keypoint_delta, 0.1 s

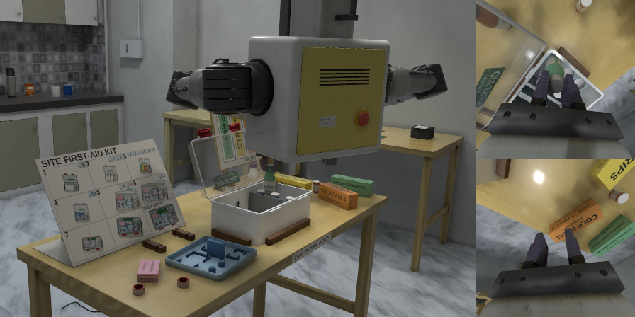R 343 410 1745, 0 100 0, -6 0 100, 32. L 124 418 1663, 3 97 26, 99 0 -13, 24. Base. Camera 588, 1 23 97, 100 -3 0

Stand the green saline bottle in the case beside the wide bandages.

R500500500 L500509501476500503523500497 B500500500
